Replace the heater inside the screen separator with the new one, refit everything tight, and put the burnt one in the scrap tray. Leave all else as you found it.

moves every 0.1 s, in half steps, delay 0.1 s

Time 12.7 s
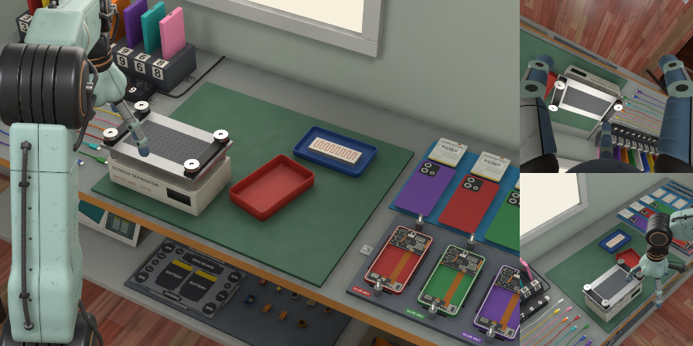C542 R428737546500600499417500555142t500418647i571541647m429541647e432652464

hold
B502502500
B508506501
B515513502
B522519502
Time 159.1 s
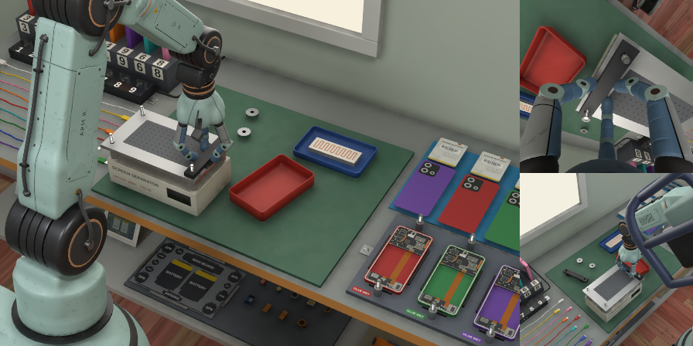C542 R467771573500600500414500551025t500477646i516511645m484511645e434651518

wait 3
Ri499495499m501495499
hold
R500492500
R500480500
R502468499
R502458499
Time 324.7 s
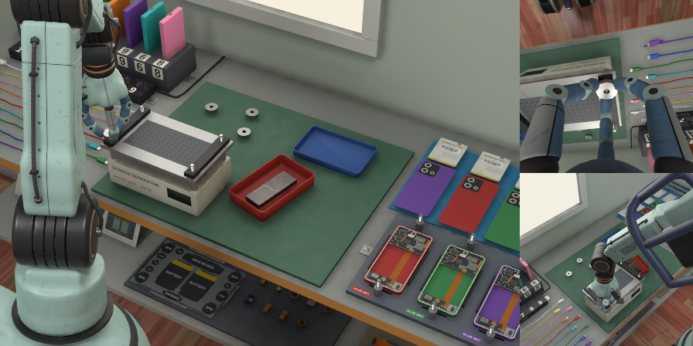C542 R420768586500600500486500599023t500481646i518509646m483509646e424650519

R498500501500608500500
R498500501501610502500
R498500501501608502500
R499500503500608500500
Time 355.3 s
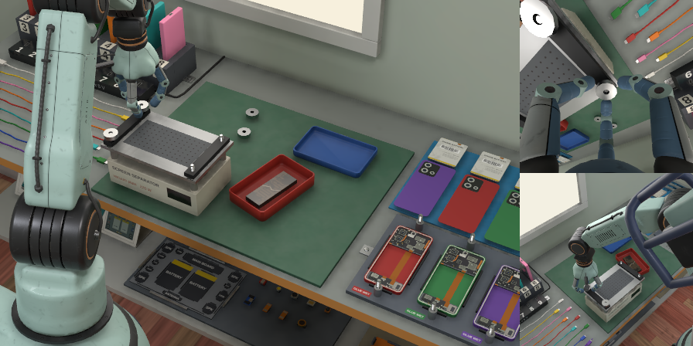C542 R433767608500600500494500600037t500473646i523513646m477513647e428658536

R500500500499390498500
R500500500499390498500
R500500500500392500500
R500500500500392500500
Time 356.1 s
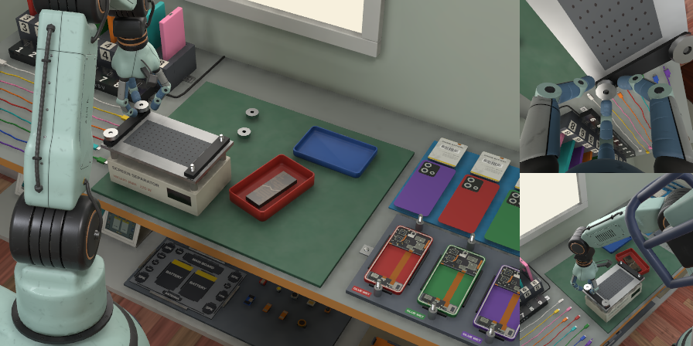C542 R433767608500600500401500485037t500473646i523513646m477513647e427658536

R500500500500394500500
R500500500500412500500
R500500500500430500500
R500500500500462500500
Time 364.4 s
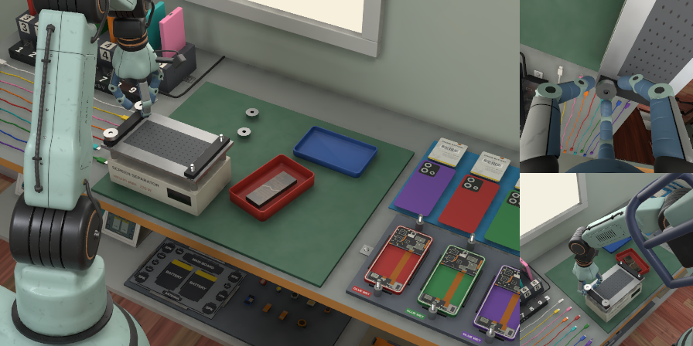C542 R433767608500600500438500422037t500474646i523513646m477513647e428658536

hold
hold
hold
R500502500
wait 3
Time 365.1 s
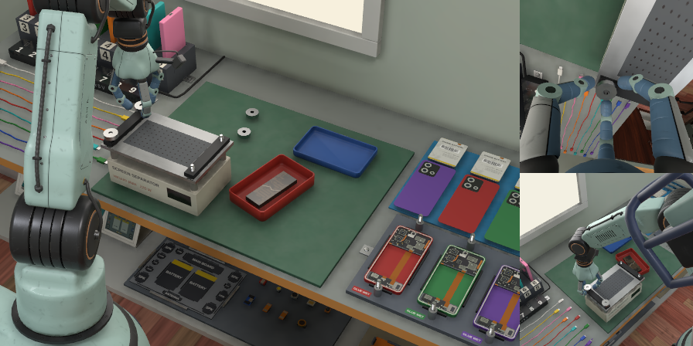C542 R433768608500600500437500422037t500474646i523513646m477513647e428658536

R500500500500502500500t500505500i496498500m505497500
hold
R498500501499506498500i496498500
R498500501500512500500t500505500i496497500m505497500
R500500500500528500500t500500501i496497500m505497500
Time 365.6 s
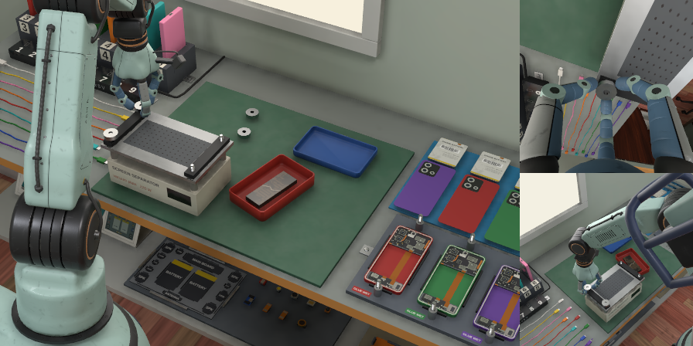C542 R433768608500600500435500424028t500478647i519511646m481511647e427658536

R500500500500548500500i499499500m505497500
R500500500500574500500t500508497i492495496m509494495
R500500500500598500500t500522489i475487484m525485483
R500500500501608502500t500533479i462480468m537478466
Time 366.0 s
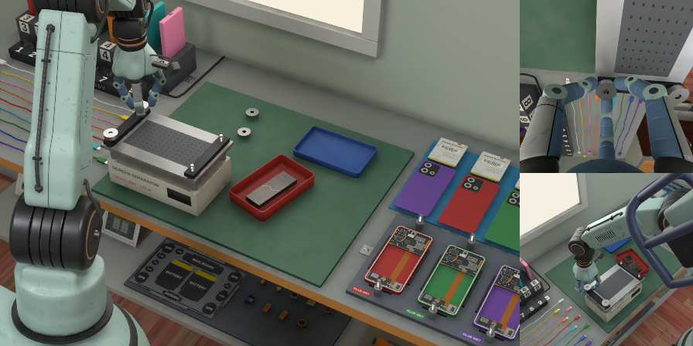C542 R433768608500600500408500460024t500479647i518509646m484510647e427658536

R500498500501610502500t500534477i460479465m540476462
R500498500500608500500i460481466m538475463
R500498500500610500500i459483466
R499496498501608502500t500531479i458485466m536472464
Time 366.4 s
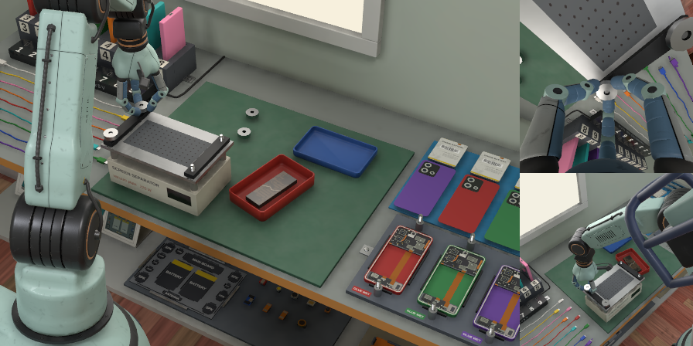C542 R433768608500600500409500541021t500482645i519504645m487513646e427658536

R497496499501608502500i458486466
R498496501500610500500
R498496501500610500500i458487466
R498496501501608502500
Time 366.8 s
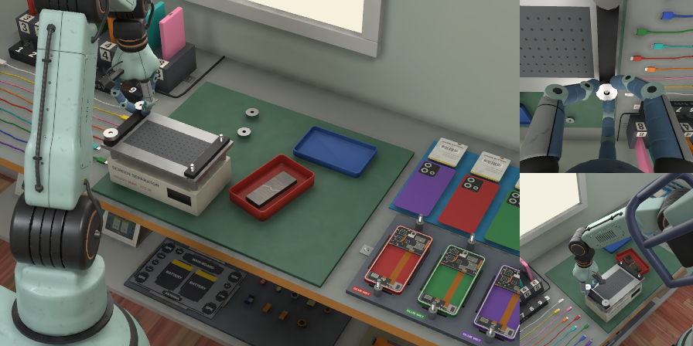C542 R433768608501600500469500595021t500482645i518504645m486512646e427658536

R500496500501608502500i457488466m536471463
R500496500501608502500
R500496500501608502500
R500496500501612502500i457488466m536472464
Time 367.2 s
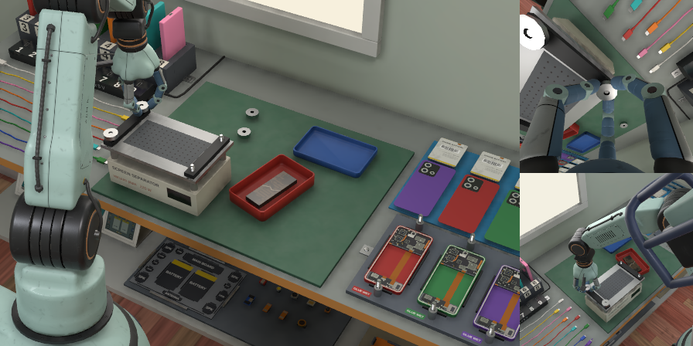C542 R433768608500600500548500588021t500482645i518505645m485511646e428658536

R500496500500610500500
R500496500500608500500
R502496499501608502500
R502496499501596502500
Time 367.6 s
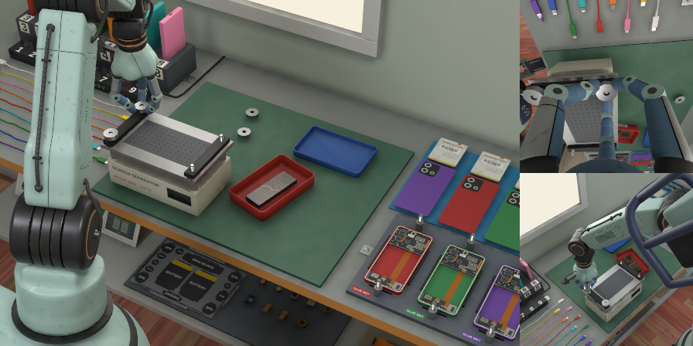C542 R433768608500600500597500523021t500482645i516507645m484511646e427658536

R501496497500584500500
R501496497500570500500
R501496497501554502500
R501496497501532502500i457488466m537471463
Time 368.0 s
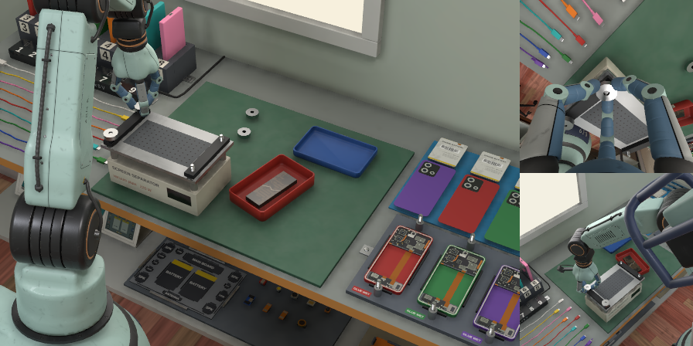C542 R433768608500600500594500466021t500482645i517506645m485511646e428658536

R501496497500512500500
hold
hold
Rt500524486i463489474m531478474
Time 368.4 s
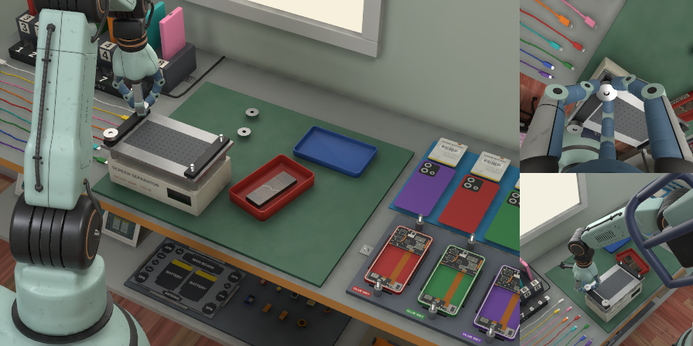C542 R433768608500600500590500457021t500482645i518505645m485512646e428658536

Rt500509496i487496494m511490494
Rt500499500i501500500m499500500
Rt500497500i502502500m497501500
Rt500496500i503503500m496502500
Rt500493500i504507500m492503500
Rt500492500i505508500m493501500
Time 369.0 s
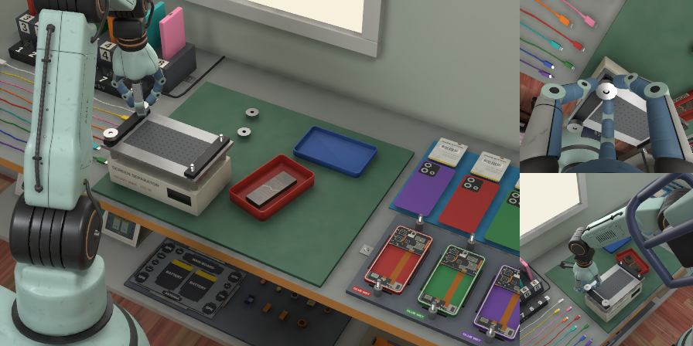C542 R433768608500600500590500457031t500477646i522508646m481514647e428658536

Rt500495501i503506501
R500498500
R500484500
R503468501500498500500
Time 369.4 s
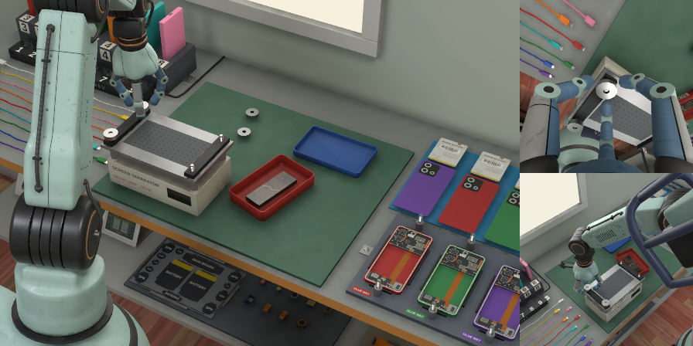C542 R433766608500600500590500457041t500472647i525514647m476514647e427658535

R519462506500488500500
R540466510500478500500
R569476517500464500500
R592488522500450500500
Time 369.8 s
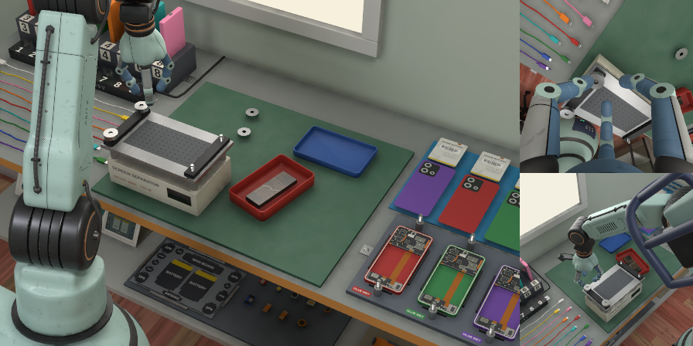C542 R442759610500600500596500472041t500472647i525514647m476514647e430657534

R607496528499436498500
R614500529499428498500
R607520525499432498500
R599546523501440497500
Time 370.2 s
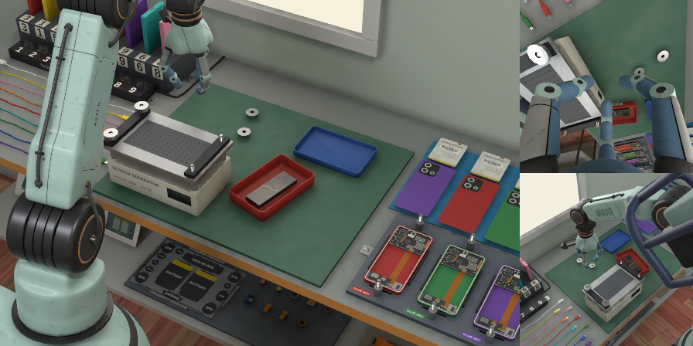C542 R466760616499600499598501522041t500472647i525514647m476514647e439664542

R580574520502452499500
R559592516502466499500
R545596512501482497500
R539586508501494497500
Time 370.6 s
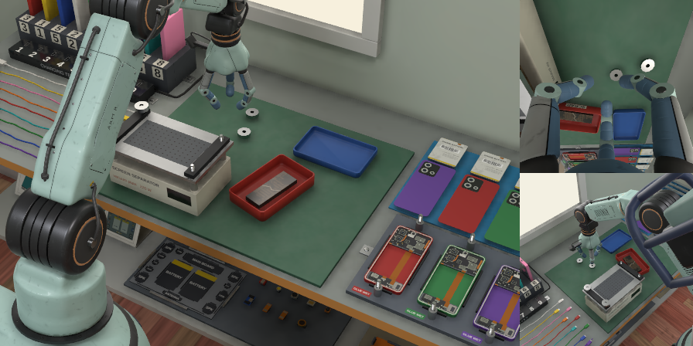C542 R480778620499600500588501547041t500472647i525514647m476514647e447676551

R529566507
R521546505
R510520501
R503506501
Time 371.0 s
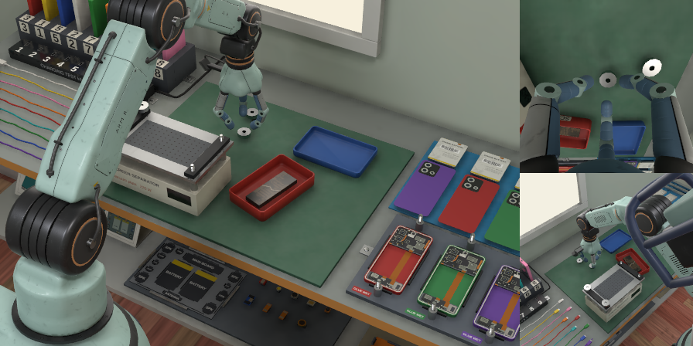C542 R485789621500600500588500548041t500472647i525514647m476514647e451682555

hold
hold
R498518501
R499534503
R501536502
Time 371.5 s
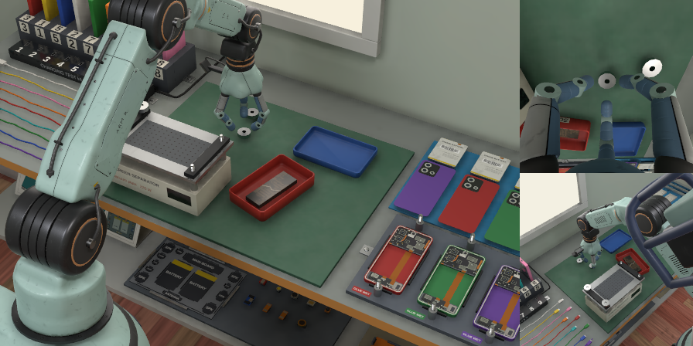C542 R485791621500600500588500547041t500472647i525514647m476514647e452684556

R500530500
R500516500
hold
R500500500
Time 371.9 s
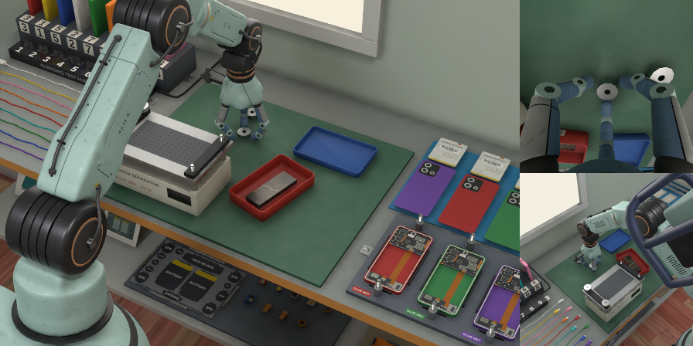C542 R485796622500600500588500547041t500472647i525514647m476514647e452686558

hold
Rt500505500i496497500m504497500
hold
Rt500505500i495497500m504497500
Rt500505500i495498500m504497500
Rt500505500i495498500m504498500
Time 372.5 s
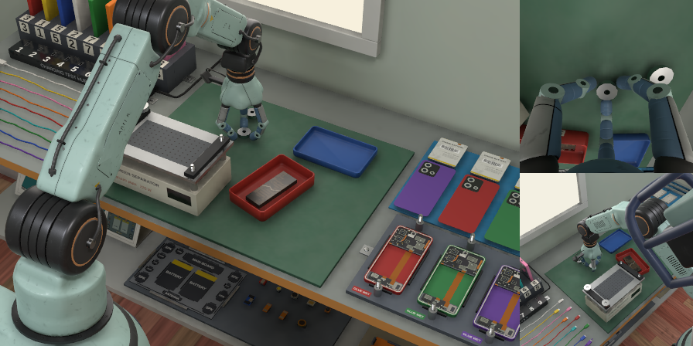C542 R485796622500600500588500547031t500477647i521512647m479512647e452686558

Rt500505500i495498500m504498500
Rt500505500i499500500m501500500
Rt500503499i496497498m505498498
Rt500506497i491495496m509495496
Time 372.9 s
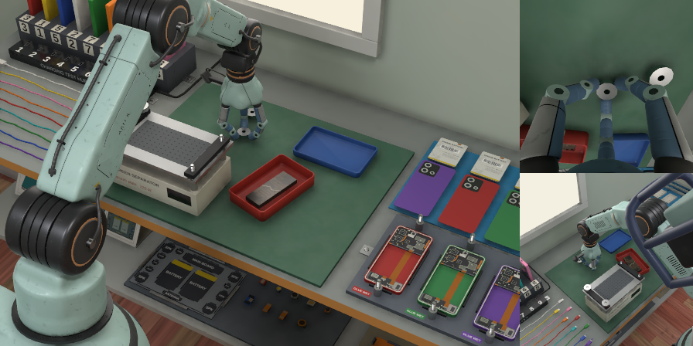C542 R485796622500600500588500547026t500481647i519511647m481511647e452686558

Ri490494495m510494495
R500498500t500506497m509494496
R500484500
R499464498m508495496
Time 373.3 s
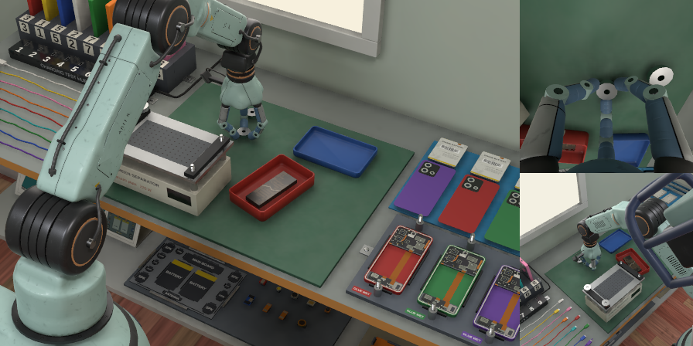C542 R485795622500600500588500547024t500481647i518510647m482510647e452685557

R495438491
R493416483498498501500
R491408480498488501500
R493414479500472500500
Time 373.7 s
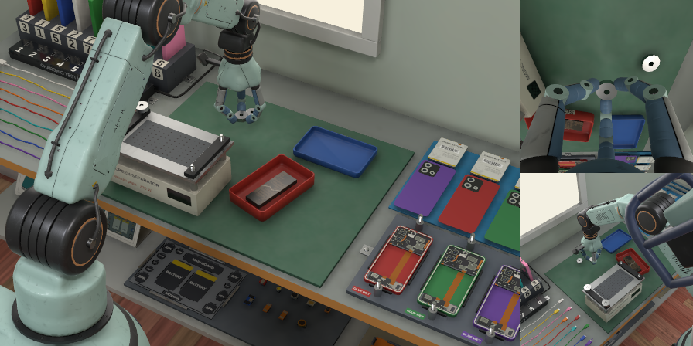C542 R484779619500600500586500551024t500481647i518510647m482510646e449676551

R493416479500444500500
R490420478498418501500
R484428467497404499500
R482436455499394498500
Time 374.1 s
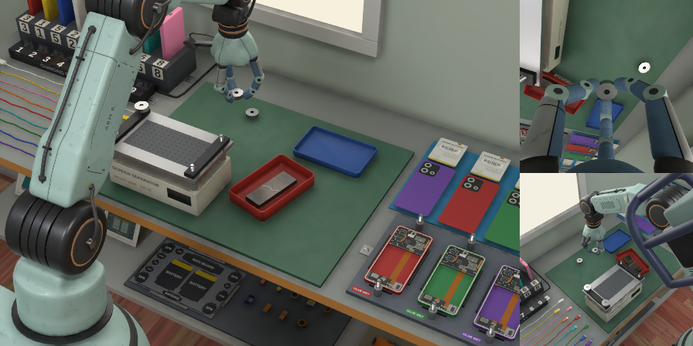C542 R481761613500600500545500589024t500481647i518510647m482510646e444666541

R477456442498394501500
R471476431498394501500
R469490426497394499500
R468498424499394498500
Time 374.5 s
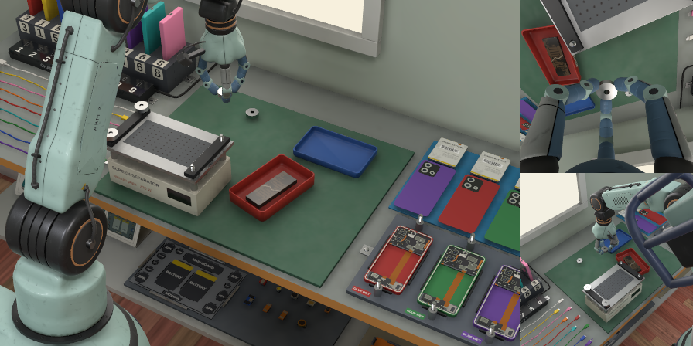C542 R475755598500600500466500594024t500481647i518510647m482510646e438656529

R469502423498396501500
R469504423497396499500
R469504423497394499500i492495496m509497497
R468502424497392499500
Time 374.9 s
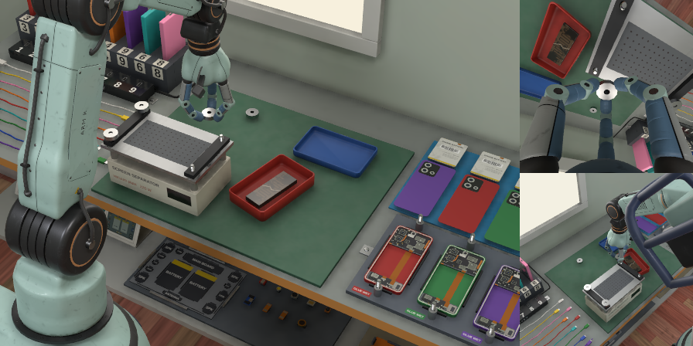C542 R468756581500600500409500541024t500481647i518510647m482510646e432650516

R469502426498392501500
R470502430500394500500
R476502440499396498500
R482502455497402499500i491496496m508495496
